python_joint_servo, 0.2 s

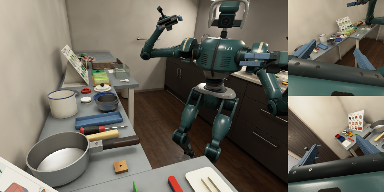R joints 59 67 -2 135 85 -63 -128, 386 -207 1302, 80 60 -7, 53 -75 -38, 110. L joints 41 27 10 106 -73 88 -52, 451 185 1171, 20 -98 -7, -91 -16 -38, 110. Torso joints 356. Base. Camera 1211 234 1280, -74 -54 -40, -60 80 3
right.servo_j([1.029, 1.173, -0.028, 2.350, 1.491, -1.094, -2.234])
right.gripper.move(0.110)
left.servo_j([0.707, 0.478, 0.169, 1.858, -1.277, 1.541, -0.914])
left.gripper.move(0.110)
torso.move(0.356)
base.move(0.000, 0.000, 0.000)

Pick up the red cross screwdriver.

right.servo_j([1.027, 1.174, -0.025, 2.350, 1.493, -1.093, -2.236])
left.servo_j([0.708, 0.478, 0.168, 1.859, -1.277, 1.541, -0.913])
base.move(0.049, -0.020, 0.019)
